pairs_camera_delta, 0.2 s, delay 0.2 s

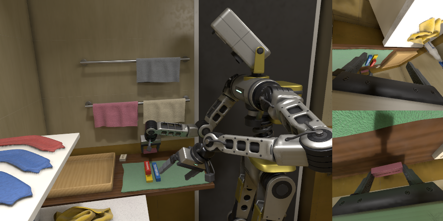R -95 229 1382, -8 68 73, -98 8 -18, 78. L 33 229 857, -59 62 52, -80 -33 -50, 110. Base. Camera 571, -3 -97 -23

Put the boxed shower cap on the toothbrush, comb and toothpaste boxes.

R: position x=+9 y=-7 z=-31 rotation rx=-0.5 ry=-13.5 rz=-3.0 grip=-6 | L: position x=+0 y=+0 z=+0 | base forward=+0 left=+0 turn_left=+0.0
